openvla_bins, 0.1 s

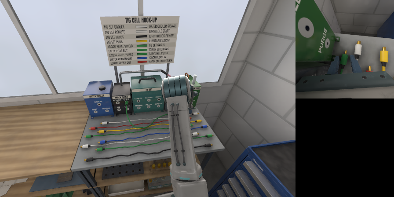R 314 89 938, 46 54 71, 37 61 -70, 31. Base. Head -11 37. Camera 654, 0 -80 -60

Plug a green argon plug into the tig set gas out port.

128 128 128 128 128 128 73 128 128 128 128 128
